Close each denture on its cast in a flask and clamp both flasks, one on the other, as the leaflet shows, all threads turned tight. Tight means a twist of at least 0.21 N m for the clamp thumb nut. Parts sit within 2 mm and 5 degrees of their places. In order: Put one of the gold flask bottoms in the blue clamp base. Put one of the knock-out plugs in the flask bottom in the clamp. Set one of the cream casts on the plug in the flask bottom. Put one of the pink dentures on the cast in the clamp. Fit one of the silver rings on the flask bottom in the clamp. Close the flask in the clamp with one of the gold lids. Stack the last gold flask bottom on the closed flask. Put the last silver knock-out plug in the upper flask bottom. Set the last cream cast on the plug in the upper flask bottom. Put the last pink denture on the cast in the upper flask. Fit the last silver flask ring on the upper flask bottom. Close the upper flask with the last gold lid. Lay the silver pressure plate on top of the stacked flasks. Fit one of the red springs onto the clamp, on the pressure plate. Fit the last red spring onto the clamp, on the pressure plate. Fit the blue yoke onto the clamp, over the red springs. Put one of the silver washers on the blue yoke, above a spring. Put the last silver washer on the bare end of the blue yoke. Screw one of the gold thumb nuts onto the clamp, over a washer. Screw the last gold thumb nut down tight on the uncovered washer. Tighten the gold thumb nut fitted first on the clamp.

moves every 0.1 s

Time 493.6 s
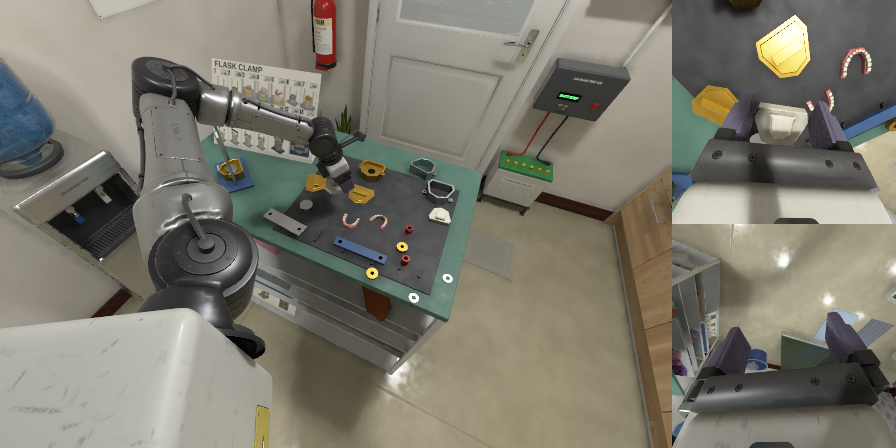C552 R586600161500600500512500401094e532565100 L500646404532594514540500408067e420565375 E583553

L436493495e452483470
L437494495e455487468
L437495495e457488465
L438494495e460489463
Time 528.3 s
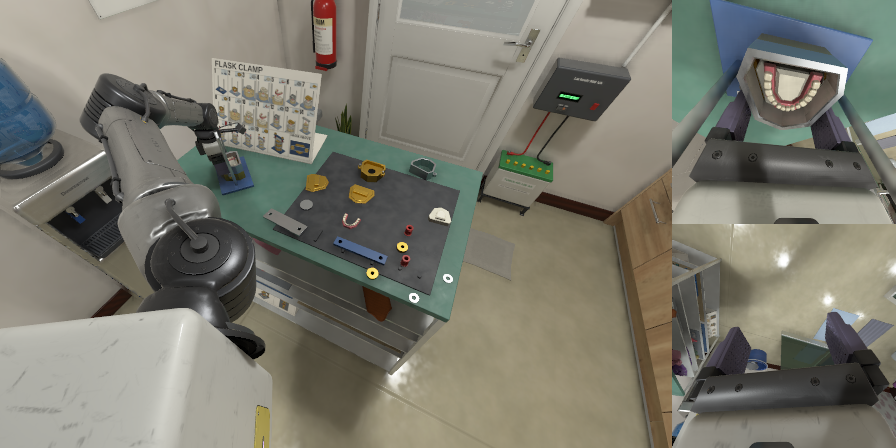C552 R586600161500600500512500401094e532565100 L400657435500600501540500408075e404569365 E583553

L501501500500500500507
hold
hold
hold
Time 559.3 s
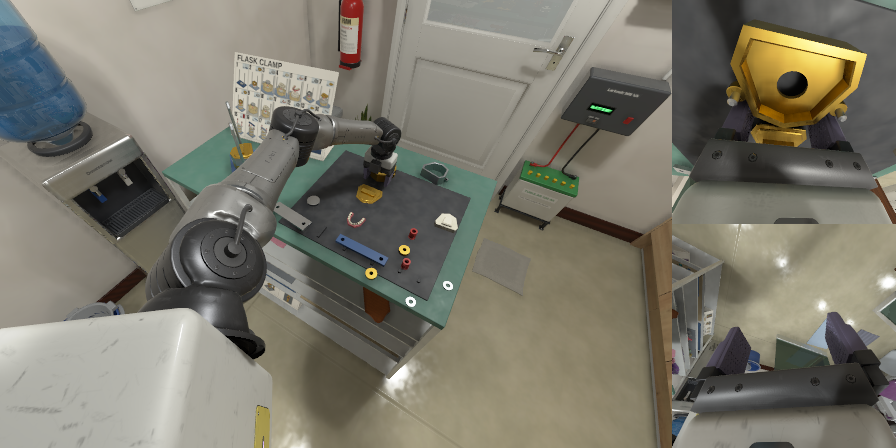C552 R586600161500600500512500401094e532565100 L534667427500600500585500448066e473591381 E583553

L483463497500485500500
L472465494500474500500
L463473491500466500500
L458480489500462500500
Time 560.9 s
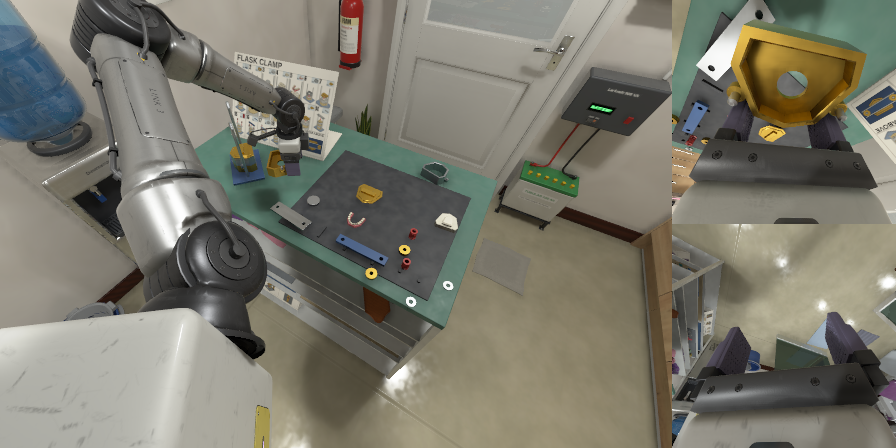C552 R586600161500600500512500401094e532565100 L465637410500600500492500600066e419538367 E583553

L455488488500459500500e483477478
L455488489500459500500e484479478
L456489490500459500500e487480479
L457489491500459501500
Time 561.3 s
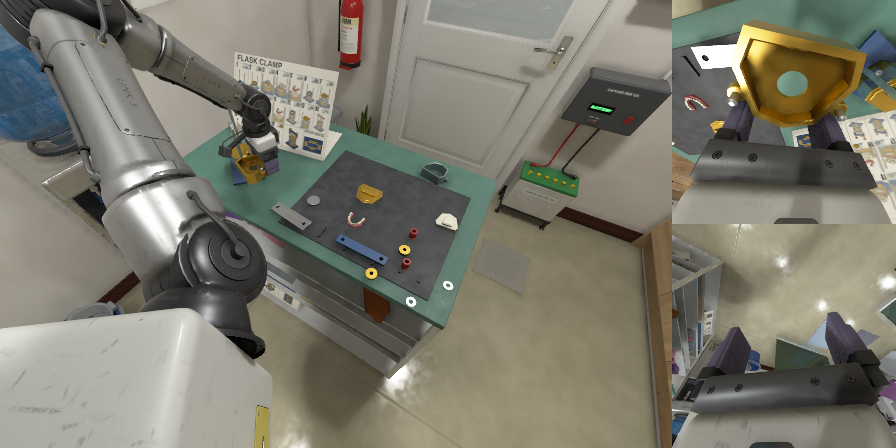C552 R586600161500600500512500401094e532565100 L445632405501600500435500576066e412528357 E583553

L457490492499460501500
L457491494499460500500
L459492496500459500500
L460493499500459501500
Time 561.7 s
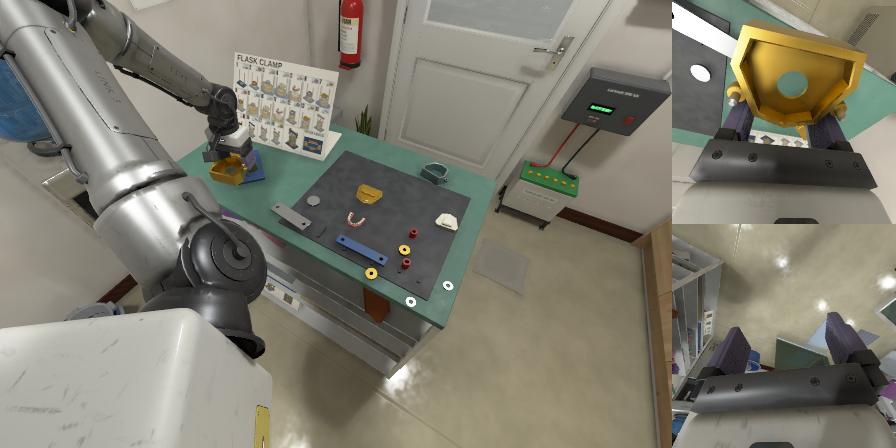C552 R586600161500600500512500401094e532565100 L427628403501600500403501524066e409522350 E583553

L462494502500460501500e496496493
L463495505500460500500e496500496
L463497507500459500500e499501500
L466500511499459501500
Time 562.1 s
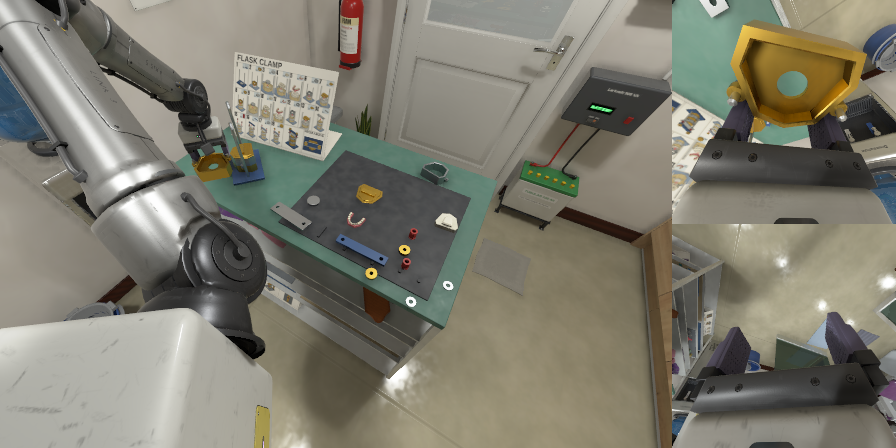C552 R586600161500600500512500401094e532565100 L411626405500600500407500463066e408521348 E583553

L469502516499460501500
L471504522500460500500
L473507527501460500500
L476510533500460501500
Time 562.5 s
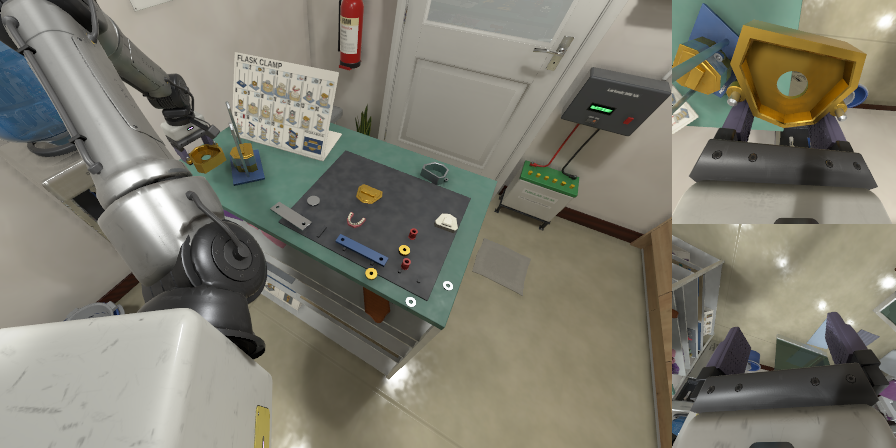C552 R586600161500600500512500401094e532565100 L398628414500600500446500416066e410527355 E583553

L479513538500460501500
L482514541500460500500e509541528
L486515540501462500500
L495516539501465501500
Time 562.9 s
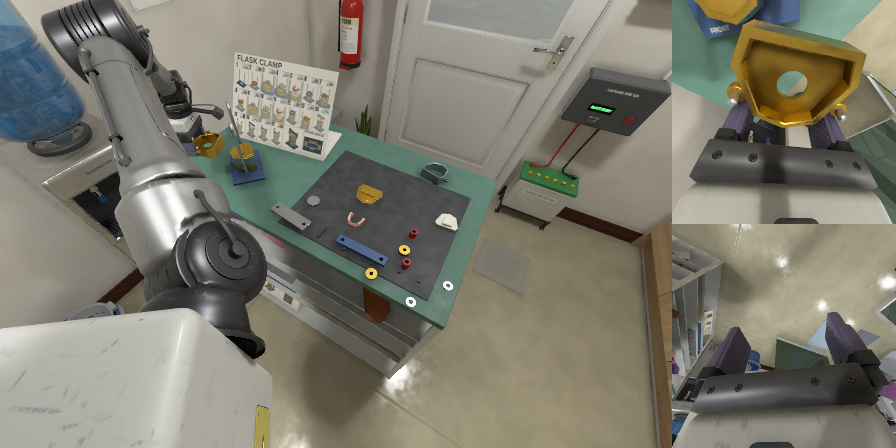C552 R586600161500600500512500401094e532565100 L389634430500600500503500400066e415544367 E583553

L508517537500471501500
L523517529500483500500
L530517518
L521517508
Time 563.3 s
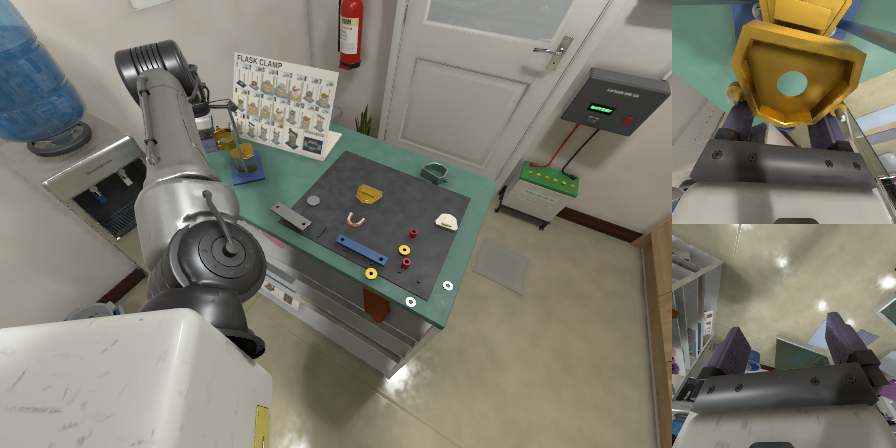C552 R586600161500600500512500401094e532565100 L397642443500600500531500405066e423558375 E583553

L508515502
L501509500
hold
hold
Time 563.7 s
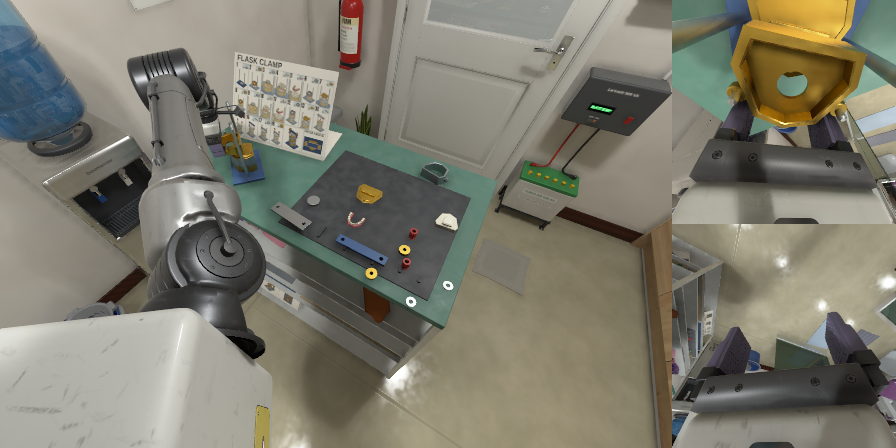C552 R586600161500600500512500401094e532565100 L399646443500600500530500405066e425561376 E583553

hold
hold
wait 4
L506500502
L513500505501499499500
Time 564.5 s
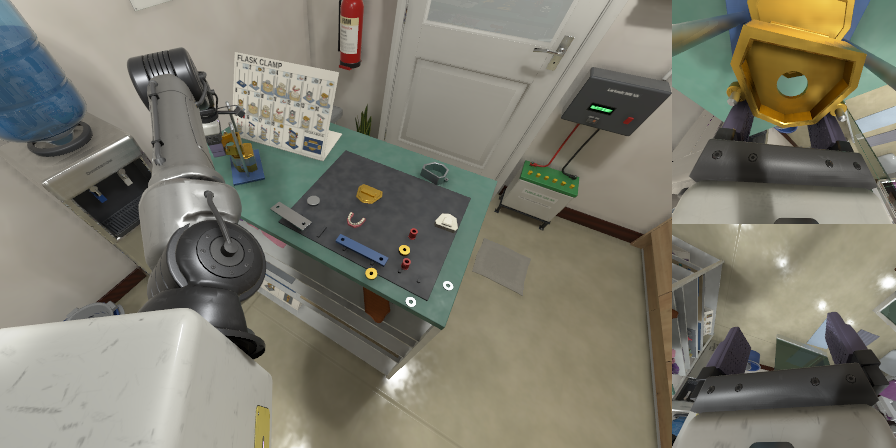C552 R586600161500600500512500401094e532565100 L400646443500600500530500405066e425561376 E583553

L517501506
L516501505
L509501503
hold
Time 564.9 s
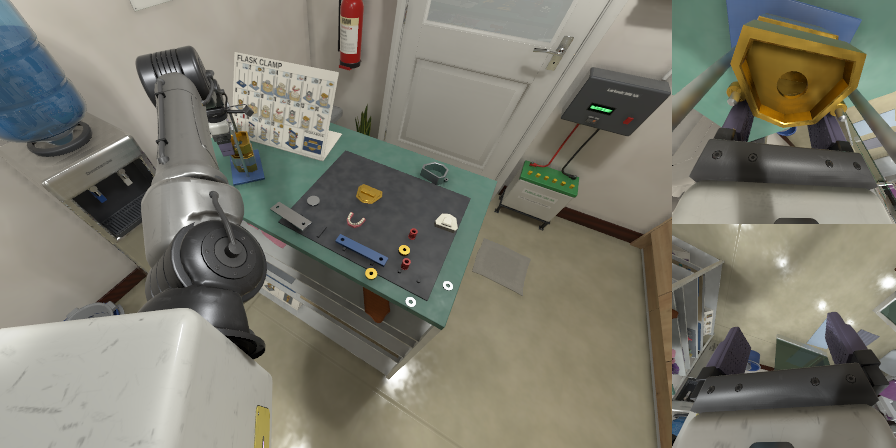C552 R586600161500600500512500401094e532565100 L406647445500600500531500405066e428561377 E583553

L500504500
L500510500
L500511500
L500508500
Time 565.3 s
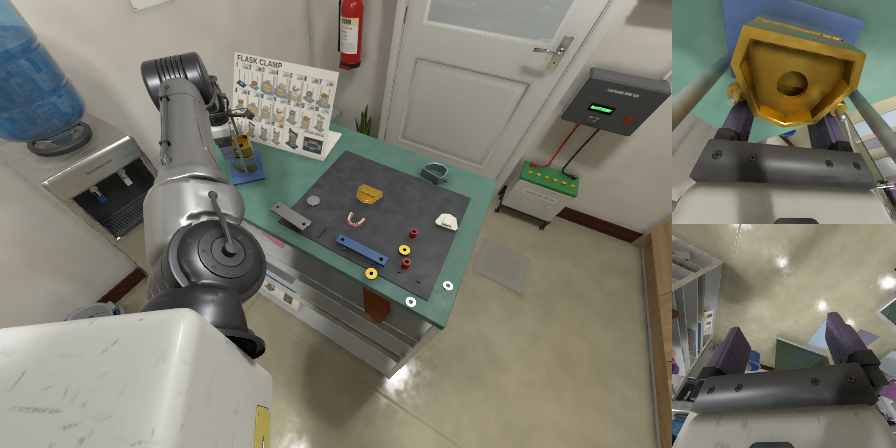C552 R586600161500600500512500401094e532565100 L406650445500600500531500405066e428563378 E583553

L500504501
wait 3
L500500500500500500510
hold
hold
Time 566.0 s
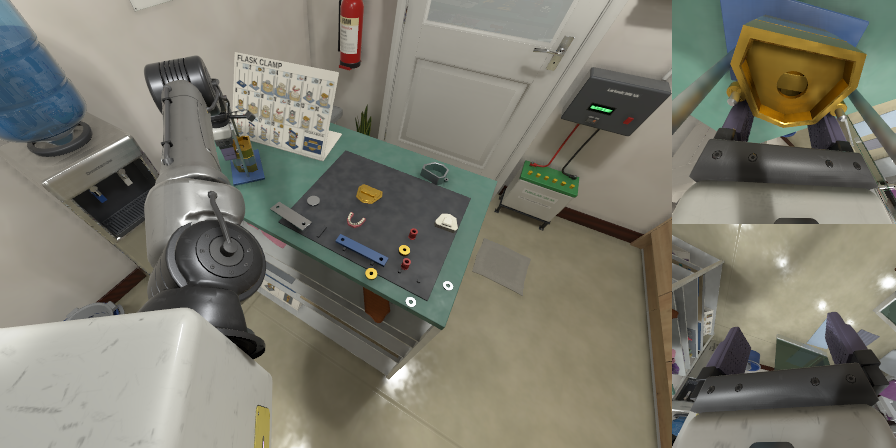C552 R586600161500600500512500401094e532565100 L406651445500600500531500405066e428564378 E583553

hold
hold
hold
hold
hold
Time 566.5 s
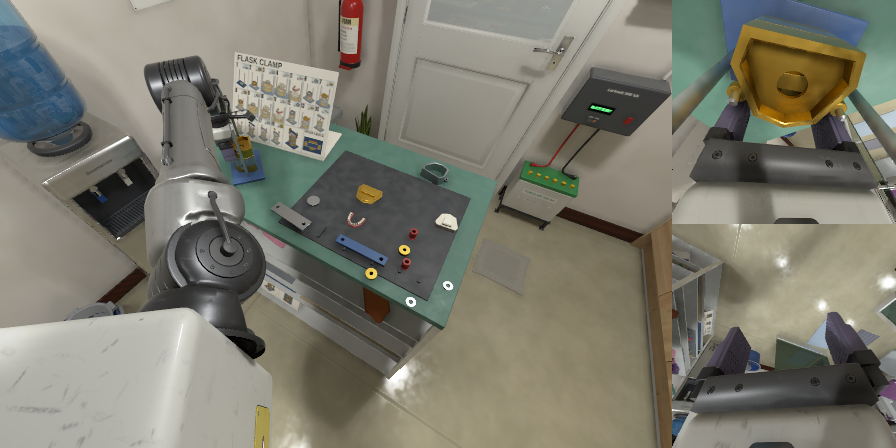C552 R586600161500600500512500401094e532565100 L406651445500600500531500405076e428564378 E583553

L498494499
L493489498
L479487494
L469487489
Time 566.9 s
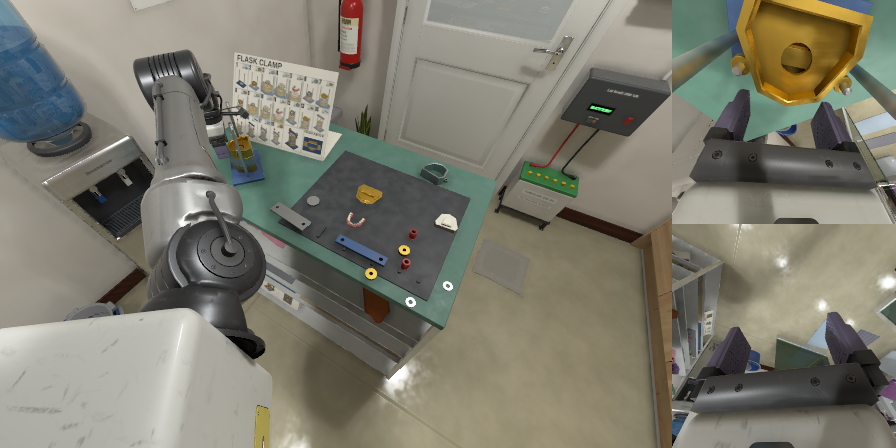C552 R586600161500600500512500401094e532565100 L400647443500600501531500405076e426562377 E583553

L471479485
L483469484
L507461487
L530458490e510449488
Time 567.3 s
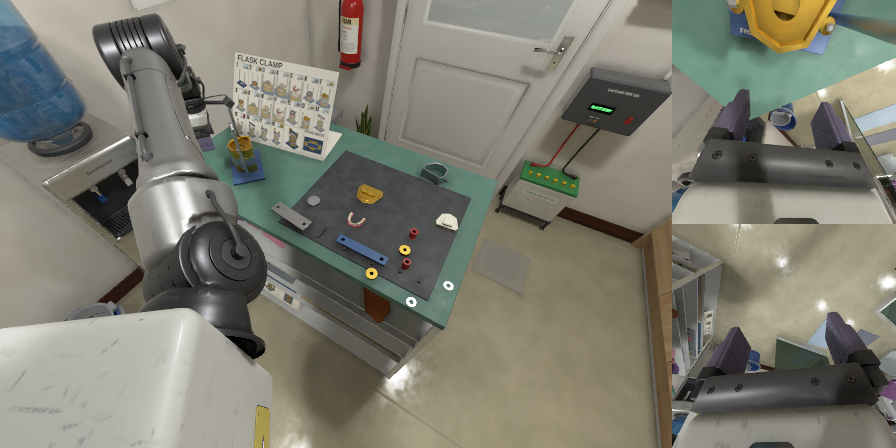C552 R586600161500600500512500401094e532565100 L397633437500600501531501405076e422548372 E583553

L545460492e518451489
L552464492e523457490
L557474492e526465492
L560483491e528471494
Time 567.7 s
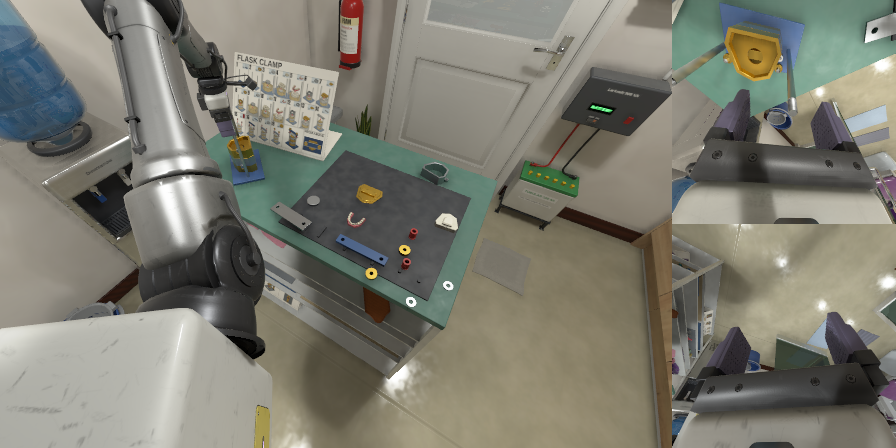C552 R586600161500600500512500401094e532565100 L420619434500600501531501405076e431529367 E583553

L562493491e529479497
L562500491e529486499
L558506491e528492502
L550508493e524496503
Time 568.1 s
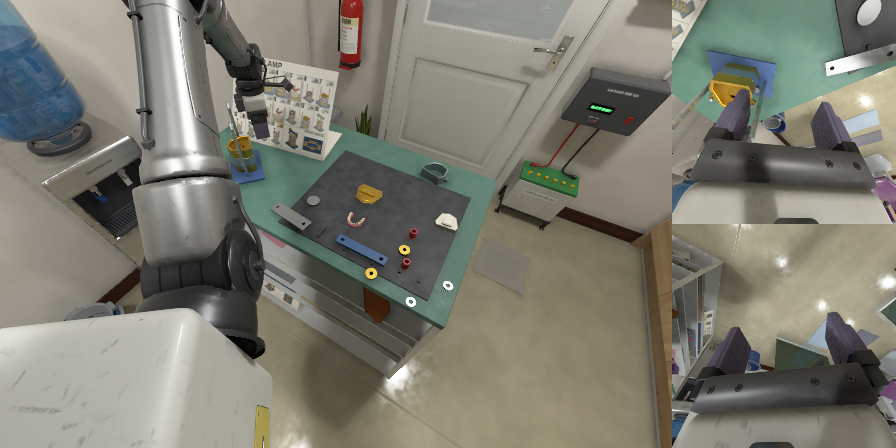C552 R586600161500600500512500401094e532565100 L445619430500600501531501405076e444521366 E583553

L535508495
L521506497
L510503499
hold
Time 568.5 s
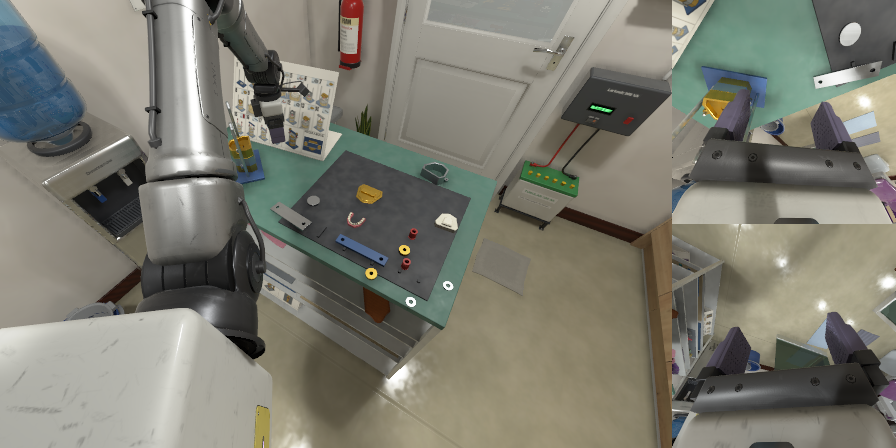C552 R586600161500600500512500401094e532565100 L453621429500600500531500405076e450521367 E583553

L500500500
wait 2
L500500499
L500500498499500500500
L500501497499500499500e493501499
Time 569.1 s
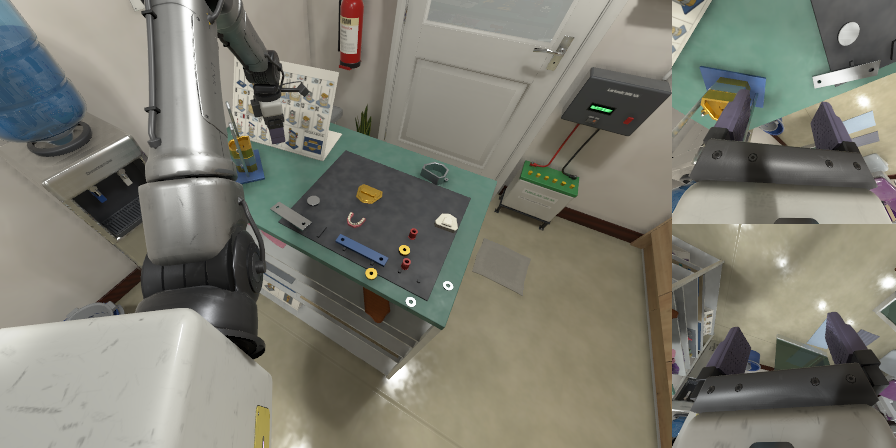C552 R586600161500600500512500401094e532565100 L453621428500600500531499405076e449521367 E583553

L501502495498500499500e488501499
L501502493498500498500e486501498
L502502491498500498500e485501498
L503503490497500498500e482502497
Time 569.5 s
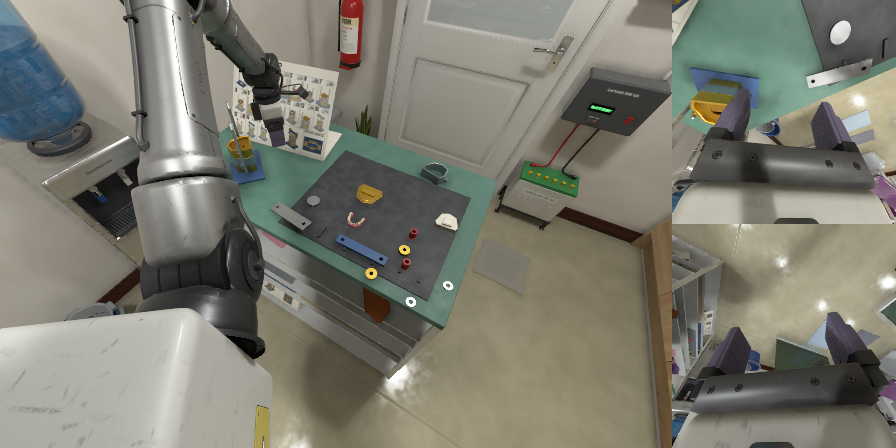C552 R586600161500600500512500401094e532565100 L454622425503600497531496405076e444522366 E583553

L503503489497500497500e479504497
L504504488497501497500e476506497
L505504487497501497500e474507496
L506504487498501496500e473509496
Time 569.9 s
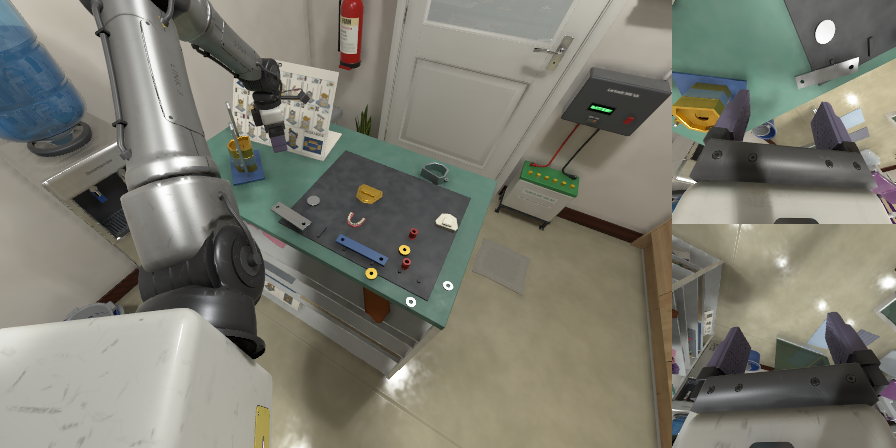C552 R586600161500600500512500401094e532565100 L456624420507599493530491405076e434524365 E583553

L507505487498501496500e472512496
L508505488498502496500e471514496
L509505488499502496500e471517497
L510505488500502496500e472519496
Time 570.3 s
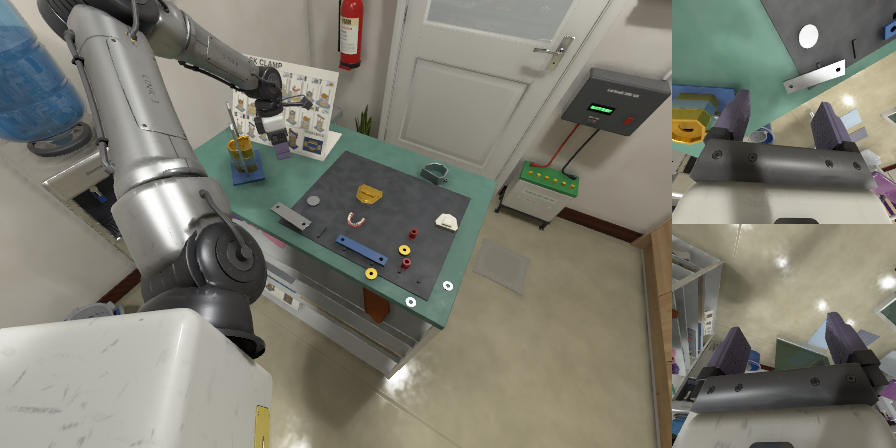C552 R586600161500600500512500401094e532565100 L460626414513599490526487404076e421530363 E583553

L511505489501502496500e473521496
L512504491501502496500e475524497
L514503492502501496500e477525497
L515503493503501496500e479526497
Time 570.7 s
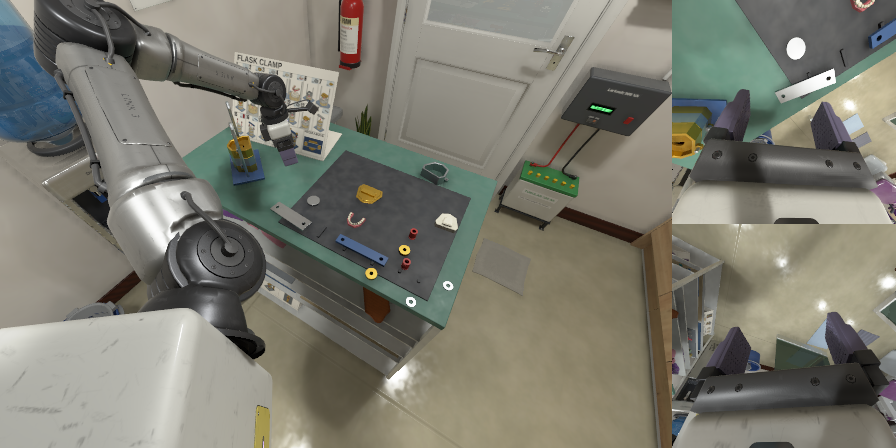C552 R586600161500600500512500401094e532565100 L465628410519598492523488404076e410540362 E583553

L515502494503501496500e480527497
L515501496504501496500e483527498
L515500497504500496500e486526498
L515499498504500495500e488525498
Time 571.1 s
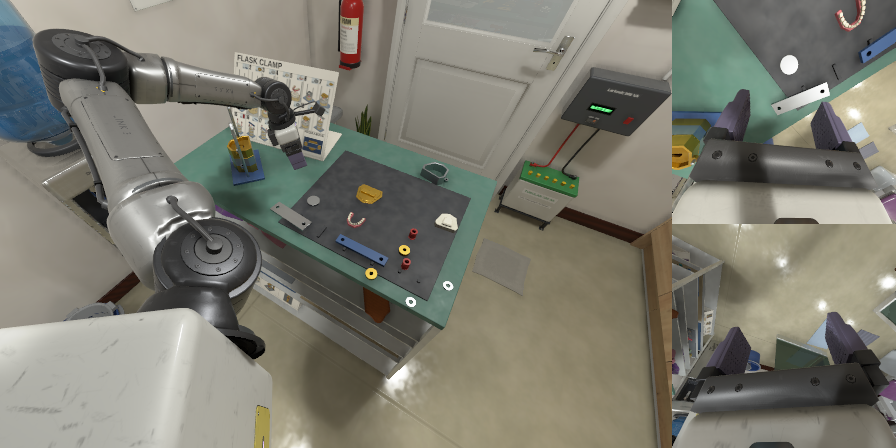C552 R586600161500600500512500401094e532565100 L472628409525597498522492403076e403551361 E583553

L514499499505500496500e491524499
L513498499505499496500e491523498
L512497500504499496500e494520499
L510497500503499497500e497516500
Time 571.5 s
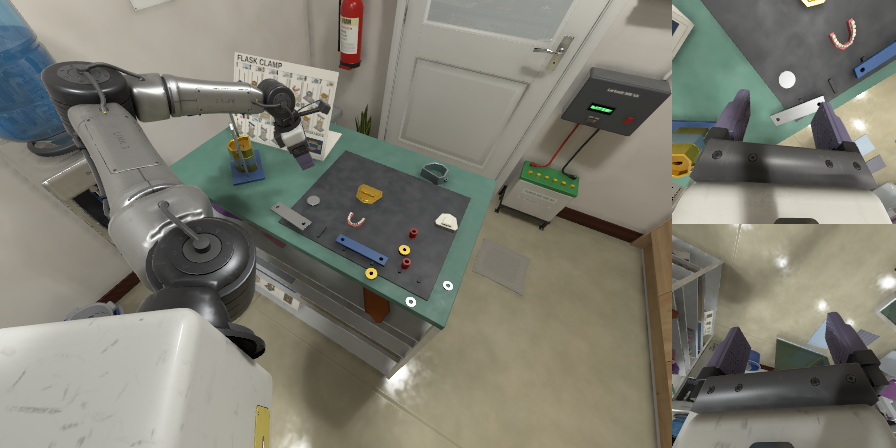C552 R586600161500600500512500401094e532565100 L477627408531595504523497403076e399561360 E583553

L509498500503500497500e498513500
L507498500503500498500e497511499
L504498500502499499500e499508500
L502499500
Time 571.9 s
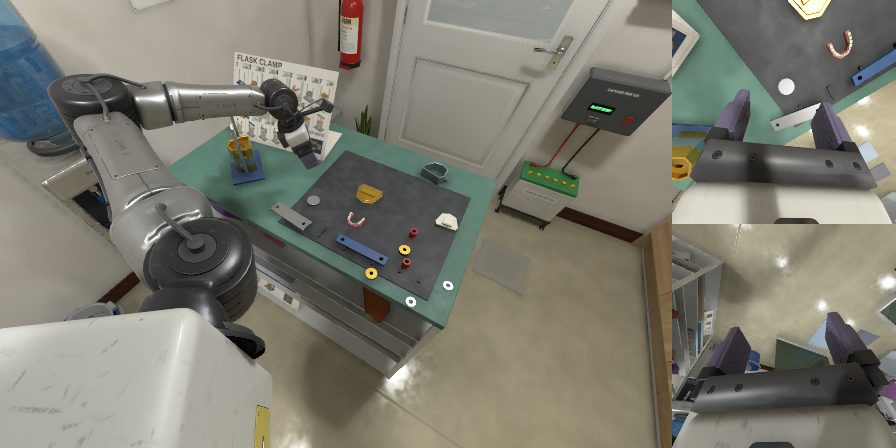C552 R586600161500600500512500401094e532565100 L480626408533594508523500403076e398565360 E583553

hold
hold
L501501500500500499480
L502507499
L503516498
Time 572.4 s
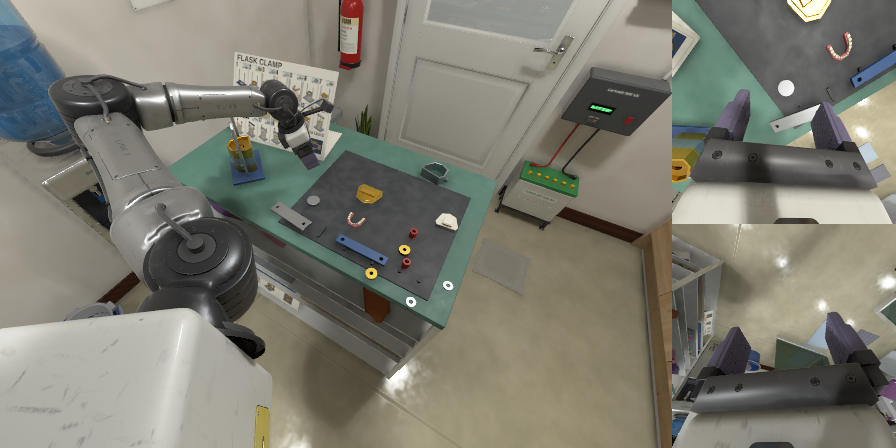C552 R586600161500600500512500401094e532565100 L480627408534594508524500403076e398566360 E583553

L506531495
L508543493e511511510
L508547493e511513510
L507544494e513512511
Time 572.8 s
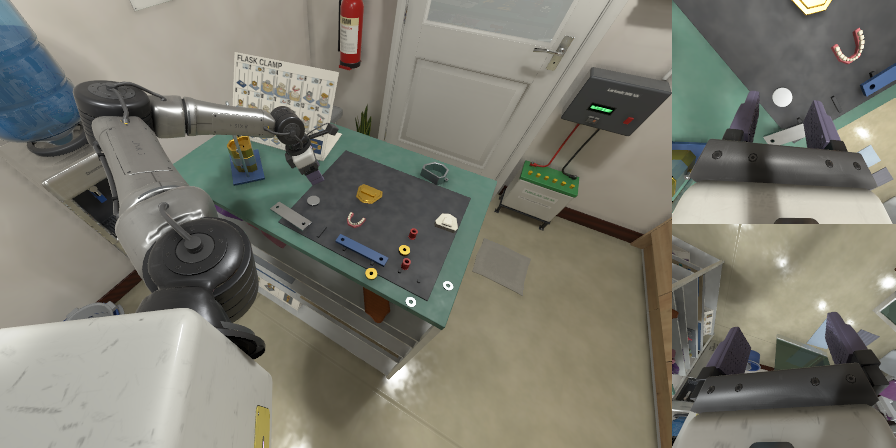C552 R586599161500600500512500401094e532565100 L483644406534594508523500403056e402570364 E583553

L504534497
L502522499
L500511499
L499503500
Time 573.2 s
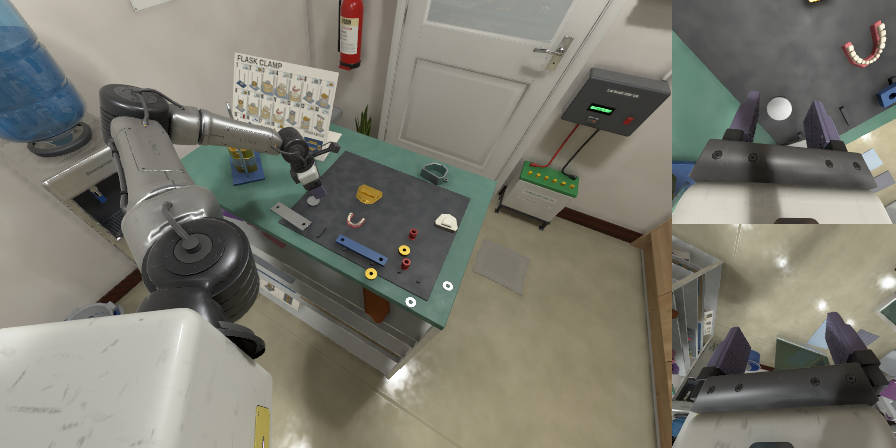C552 R586600161500600500512500401094e532565100 L484655405534594508524500403056e406573367 E583553

hold
L500499500500501500500
hold
L500500500
